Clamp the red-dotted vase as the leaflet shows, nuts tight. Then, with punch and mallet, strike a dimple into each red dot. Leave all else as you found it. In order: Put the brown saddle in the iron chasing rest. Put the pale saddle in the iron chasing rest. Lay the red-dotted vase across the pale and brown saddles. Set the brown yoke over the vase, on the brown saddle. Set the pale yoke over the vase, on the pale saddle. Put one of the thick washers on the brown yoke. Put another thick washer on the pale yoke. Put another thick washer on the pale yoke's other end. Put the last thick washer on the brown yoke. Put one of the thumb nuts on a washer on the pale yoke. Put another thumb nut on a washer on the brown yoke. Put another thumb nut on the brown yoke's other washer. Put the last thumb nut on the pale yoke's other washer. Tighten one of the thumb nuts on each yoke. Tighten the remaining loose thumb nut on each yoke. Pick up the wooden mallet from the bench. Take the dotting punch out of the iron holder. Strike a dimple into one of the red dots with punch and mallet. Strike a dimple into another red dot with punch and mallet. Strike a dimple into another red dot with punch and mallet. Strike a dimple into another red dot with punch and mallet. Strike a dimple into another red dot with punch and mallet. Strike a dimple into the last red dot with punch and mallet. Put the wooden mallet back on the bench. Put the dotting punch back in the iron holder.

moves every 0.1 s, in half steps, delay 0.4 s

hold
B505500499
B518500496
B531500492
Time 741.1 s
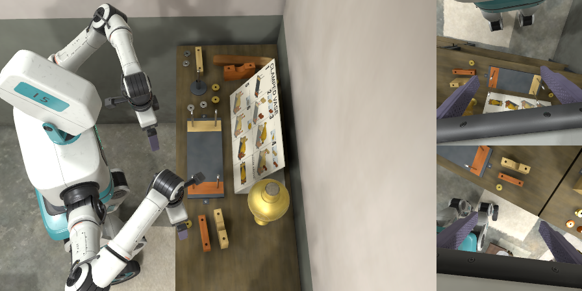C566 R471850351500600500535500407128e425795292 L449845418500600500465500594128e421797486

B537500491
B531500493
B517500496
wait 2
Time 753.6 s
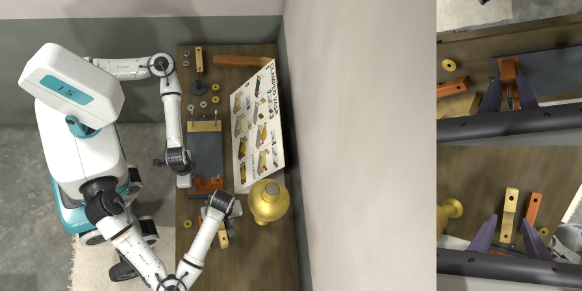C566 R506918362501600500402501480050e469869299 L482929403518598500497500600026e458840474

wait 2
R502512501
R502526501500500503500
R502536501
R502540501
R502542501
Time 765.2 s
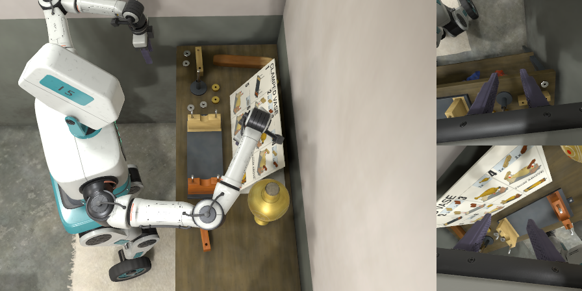C566 R531872422496595531428519433075e496834340 L438901527510600500498500600046e358843543

R534458391512538523500
R528462399511534522500
R519472423507526516500
R512482450505516509500
R506490479502508504500
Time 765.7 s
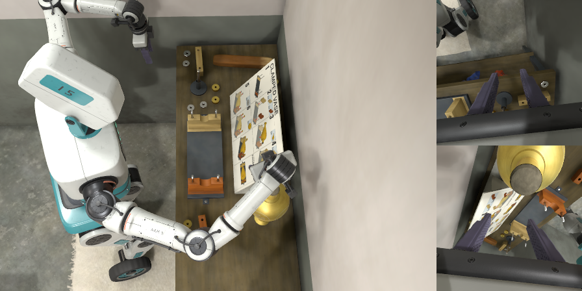C566 R541861394494589545407511466075e491834324 L438901527510600500498500600046e358843543

R502498494
hold
hold
R502512501
R503524503
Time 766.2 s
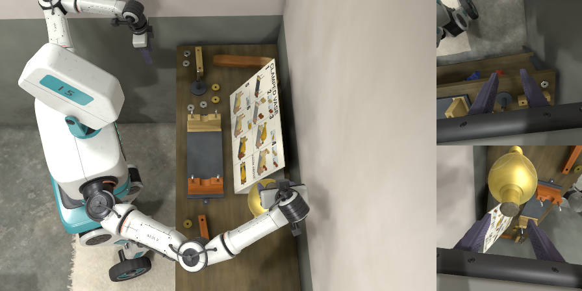C566 R545854376493584553401500487075e488832318 L438901527510600500498500600046e358843543

R502534501
R502536501
R500530500
R500522500500500500460
R500514500500500500460
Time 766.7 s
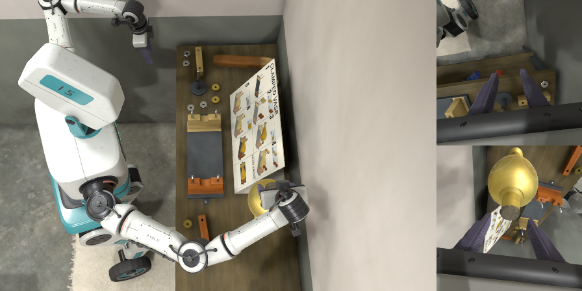C566 R546857376493585552401500487075e488833318 L438901527510600500498500600046e358843543

R500506500500500500460
R500502500500500500460
R500502500500500500460
R500500500500500500490
R500500500500500500490
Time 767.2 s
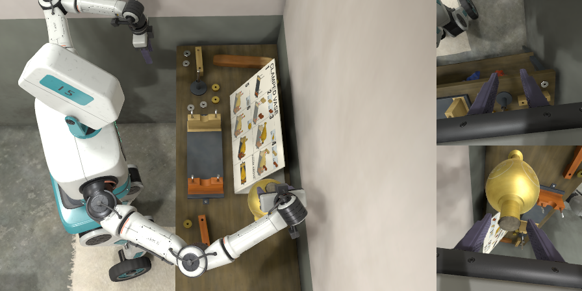C566 R546864376493585552401500487062e487837316 L438901527510600500498500600046e358843543

R500500500500500500490
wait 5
R500494500
R500482500
R500462500
R497440503
R495418506
R491410508
R486412514
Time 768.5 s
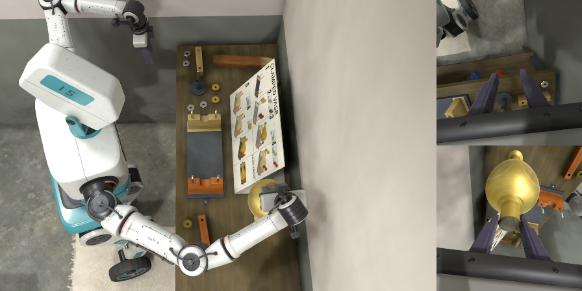C566 R546863376492585552401499487045e487837316 L438901527509600500498500600046e358844543

R481420521
R472424529
R465430536501502498500e491462508
R458440543e487466500
R454450548e487476500
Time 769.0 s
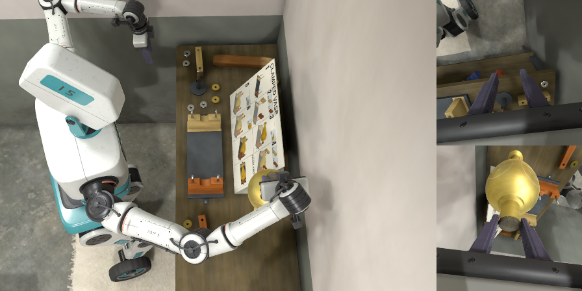C566 R544843379492585552401499486045e489827323 L438901527510600500498500600046e358843543

R450462552502502501500e492486501
R448470555
R445476556501502498500
R443482557
R445486558
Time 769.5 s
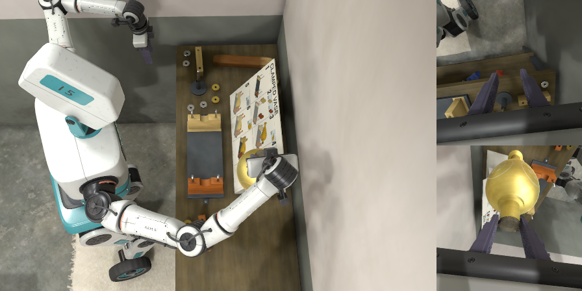C566 R532827392493585552401499488045e487817326 L438901527509600500498500600046e358843543

R448488561502502501500
R450488562
R451486563
R456486564501502498500
R459488567
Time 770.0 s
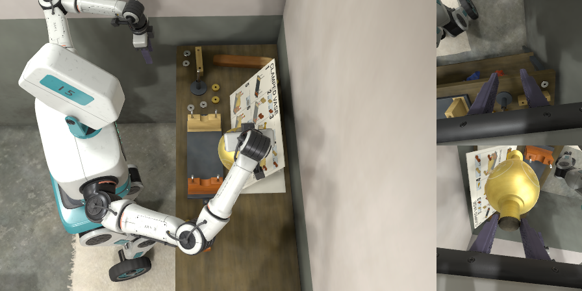C566 R519824407494585552401500490045e487816327 L438901527509600500498500600046e358843543

R460488568500502500500e499476540
R463486571e498478544
R468486572503502500500e498480547
R469488573503504500500e497480549
R472488573e494480555
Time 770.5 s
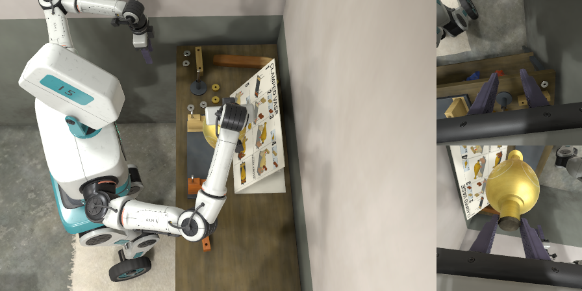C566 R507822425496585552400500492045e489813335 L438901527509600500498500600046e358843543

R474486574e492480561
R478488575501502498500e490480564
R481488577e486482566
R481490577501502498500e483484566
R481492577502502501500e479486568
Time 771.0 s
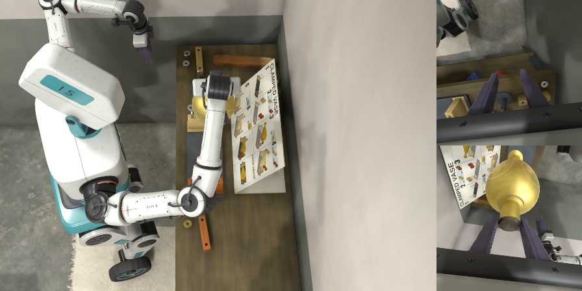C566 R499820448496585552400499494045e488806353 L438901527510600500498500600046e358844543

R482496576502502501500
R484502574501502498500
R485512573501502498500
R483522569503502500500
R486534556
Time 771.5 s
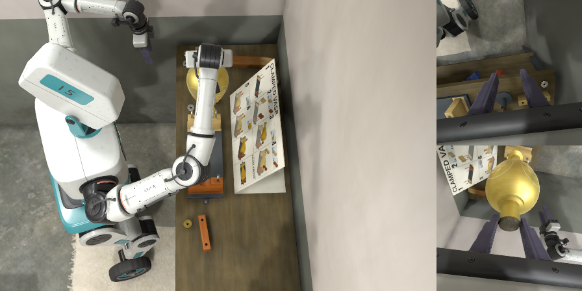C566 R495820468497585552400499495045e484803368 L438901527509600500498500600046e358843543

R493544538
R496556517500502500500
R496564505
R499564494
R499558489
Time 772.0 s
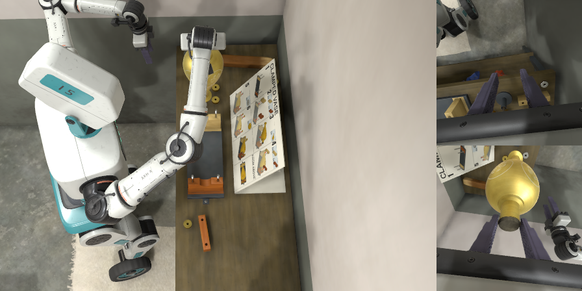C566 R491827487498585553400500497045e479804385 L438901527510600500498500600046e358843543

R499544486
R498530480
R500514474e517518475
R501504467e517514470
R501496464e513506464
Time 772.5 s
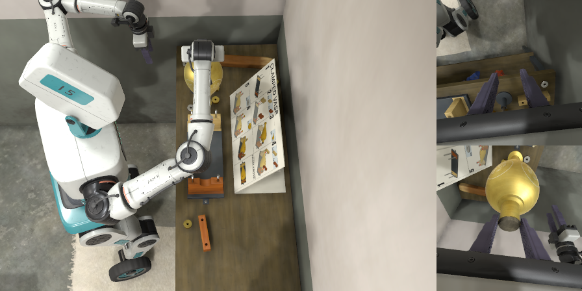C566 R491846487499585553400500498045e486812381 L438901527510600500498500600046e358843543

R500494462e510500462
R499494463e509500464
R500492462e509500464
R500494462e508500465
R500494462e506502464
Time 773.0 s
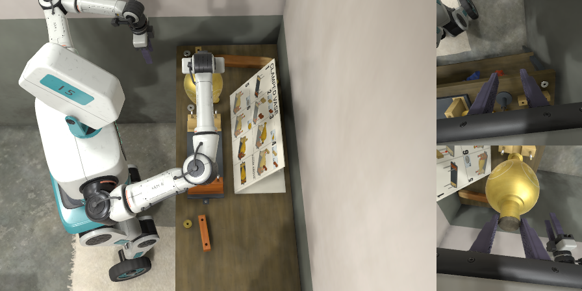C566 R491850480499585553400500498045e490816374 L438901527510600500498500600046e358843543

R500496462e506504464
R500496462e505502465
R501500457e506504458
R502502450e505506453
R502506437e505512440
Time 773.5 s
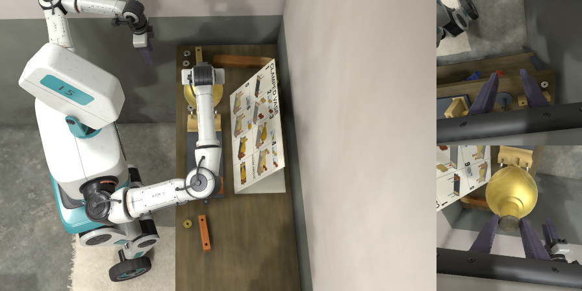C566 R491850470499585553400500498045e492817364 L438901527510600500498500600046e358844543

R501510429e503516430
R502514424e499518428
R502518424e497520428
R502522427e493522430
R503526430e490526433
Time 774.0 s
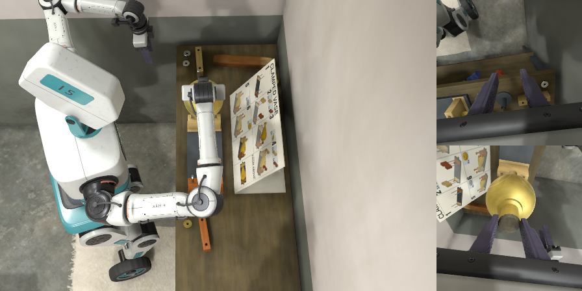C566 R491852456499585553400500498045e494819351 L438901527510600500498500600046e358843543

R501530432e486526432
R503534433e481524431
R502538434
R502542437
R502546440
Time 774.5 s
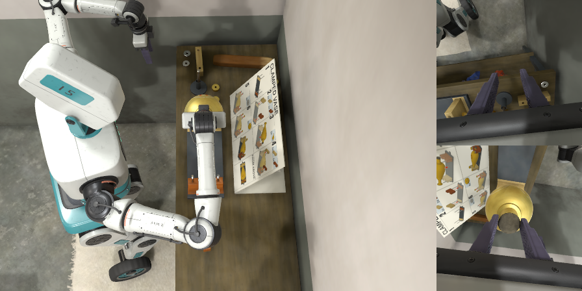C566 R492860437499585553400500498045e492826331 L438901527510600500498500600046e358844543

R503548443
R502552447
R500556449
R501558452
R502560456
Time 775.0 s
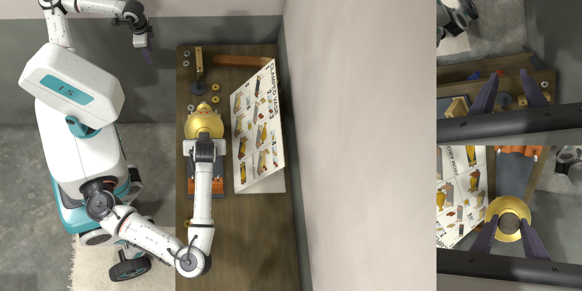C566 R492873420499585553400500498045e486834314 L438901527510600500498500600046e358843543

R501562460
R500564462
R501566467
R500566472
R500562477
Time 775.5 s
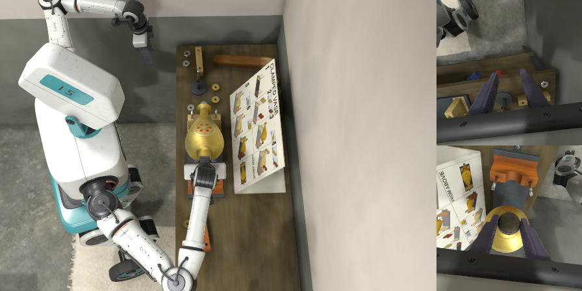C566 R493891406499585553400500498045e474844299 L438901527510600500498500600046e358843543

R499558482
R500546487
R499532492
R501516496
R500504497
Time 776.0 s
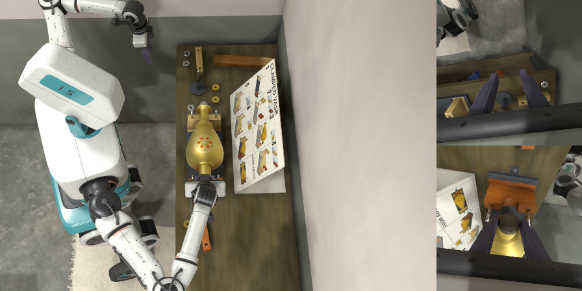C566 R493910400499585553400500498045e468848293 L438901527510600500498500600046e358843543

hold
hold
R500508497
R498518496e500496500
R498522496
R500518497
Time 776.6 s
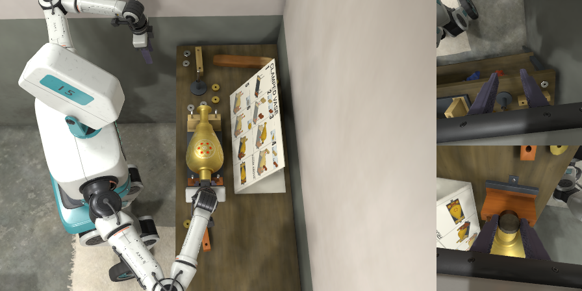C566 R493915399499585553400500498045e467850293 L438901527510600500498500600046e358843543

R500516497
R500514497500500500512
R498508499
hold
hold
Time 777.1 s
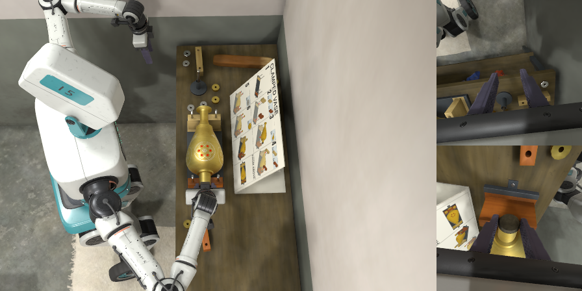C566 R493920398499585553400500498045e467850293 L438901527510600500498500600046e358844543

R498506499
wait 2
R498486499
R500466497
R498452493498498499500
R497456482496496499487
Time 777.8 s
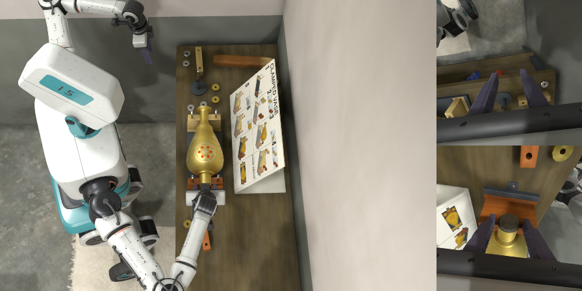C566 R493921398499585553400500498057e467850293 L438901527510600500498500600046e358844543

R494490457490494500500
R491532431486490499500
R490564414483486499500
R489578412483486499500
R491564431486488499500
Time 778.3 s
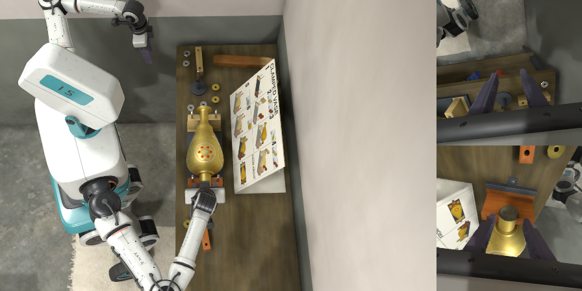C566 R492912395498586551400501496057e464847290 L438901527510600500498500600046e358844543

R496542458490492500500
R498520480
hold
hold
hold
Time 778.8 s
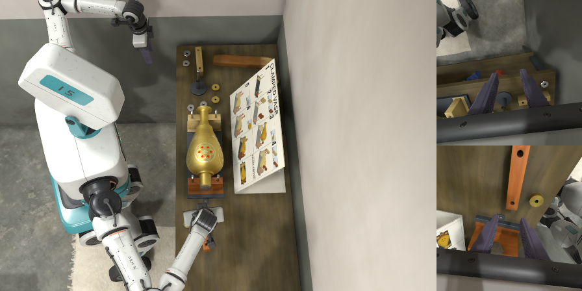C566 R489927376494592539401500485044e457848286 L438901527510600500498500600046e358844543

hold
R502512501
R503526503
R503534503
R502536501
R500534500
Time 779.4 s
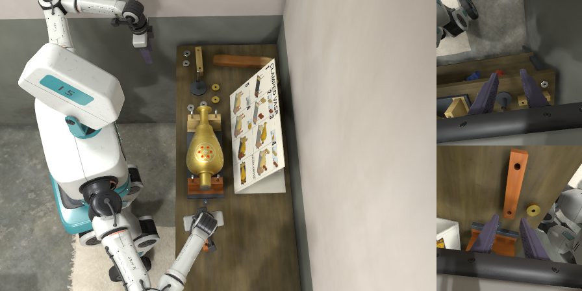C566 R489929373494593537401500484044e456848286 L438901527510600500498500600046e358844543

R500526500500500500460
R500514500498500499460
R500506500498500499460
hold
R500500500500500500466
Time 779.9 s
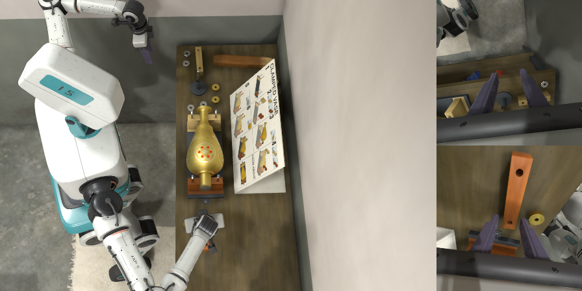C566 R490938373493593537401499484044e459850287 L438901527510600500498500600046e358844543

hold
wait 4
R500482500 L512504504499488502497
R503460500500502500500 L528510507499474502497
R517432508496516502500 L548520511496454502500
R529410518492534504500 L566526514495438503500
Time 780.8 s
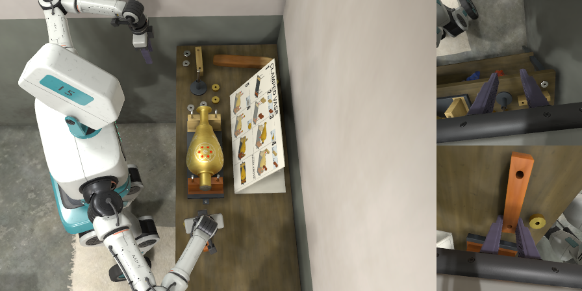C566 R490940374494593536401500484025e459851288 L438901527510600500498500600046e358844543

R544414528489550504500e536488522 L576530518495430503500e582498513
R555428534486562504500e554490536 L580534519495426503500e583496505
R555440537487570503500e560490543 L580534519497422503500
R547448538490572500500 L580536519497422503500
R533450539494572498500 L580540519497424503500
